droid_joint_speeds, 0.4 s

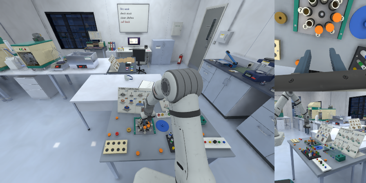R joints -28 32 116 0 32 -5, 474 224 186, 0 0 -100, 55 -83 0, 40. Torso joints 592. Base. Camera 7 175 857, 77 22 -60, 28 -96 0

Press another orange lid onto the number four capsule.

[-0.30, 0.11, 0.44, -0.02, -0.54, -0.02, 0.63, 0.000, 0.000, 0.000, 0.000]
